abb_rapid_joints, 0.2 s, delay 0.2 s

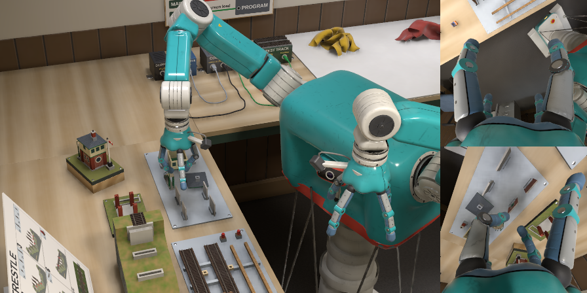R joints 135 69 -118 111 123 -72 79, 434 -244 919, 0 0 -100, 90 -44 0, 23, tips 0 -18 123, 92 0 112, 0 18 123, -92 0 112. L joints 157 75 -120 86 -45 105 -56, 411 325 1132, 0 0 -100, 0 -100 0, 126, tips 0 73 123, 73 0 123, 0 -73 123, -73 0 123. Torso joints 277. Base. Camera 1196 928 1919, -50 -66 -56, -80 60 1
T_ROB_R: MoveAbsJ [135.4,69.1,-118.2,111.3,123.1,-71.9,78.8], vmax, fine, tool0;
T_ROB_R: g_MoveTo 22.7;
T_ROB_R: Set_thumb [0.0,-18.2,123.1];
T_ROB_R: Set_index [91.9,0.0,112.3];
T_ROB_R: Set_middle [0.0,17.8,123.0];
T_ROB_R: Set_ring [-91.9,0.0,112.3];
T_ROB_L: MoveAbsJ [156.5,74.6,-120.3,86.1,-45.5,105.2,-56.1], vmax, fine, tool0;
T_ROB_L: g_MoveTo 126.1;
T_ROB_L: Set_thumb [0.0,72.7,123.1];
T_ROB_L: Set_index [72.8,0.0,123.1];
T_ROB_L: Set_middle [0.0,-72.8,123.1];
T_ROB_L: Set_ring [-72.8,0.0,123.1];
Set_torso [277.4];
Set_base [0.0,0.0,0.0];

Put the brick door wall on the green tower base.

T_ROB_R: MoveAbsJ [130.5,68.1,-120.9,114.2,117.7,-64.7,81.5], vmax, fine, tool0;
T_ROB_R: g_MoveTo 22.6;
T_ROB_R: Set_thumb [0.0,-19.0,123.3];
T_ROB_R: Set_index [96.0,0.0,108.7];
T_ROB_R: Set_middle [0.0,17.7,123.0];
T_ROB_R: Set_ring [-96.0,0.0,108.7];
Set_base [-0.2,0.0,0.0];
